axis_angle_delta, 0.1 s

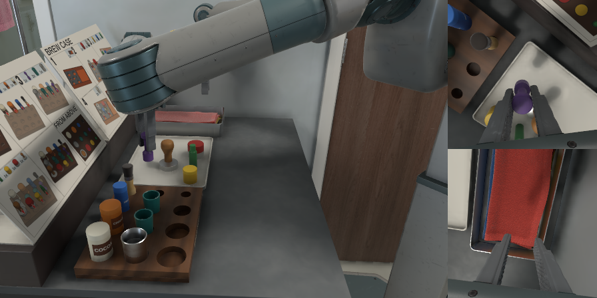R 733 103 143, 0 0 -100, 75 -66 0, 39. L 505 474 120, 0 0 -100, 100 7 0, 28. Base. Camera -319 894 571, 68 -57 -46, -64 -77 1

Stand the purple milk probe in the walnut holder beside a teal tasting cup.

right position: 0.0 0.0 0.0
left position: -5.4 1.8 0.0; rotation: -0.54 0.84 0.03 0.4; gripper: 2.3
base: 0.0 0.0 0.0
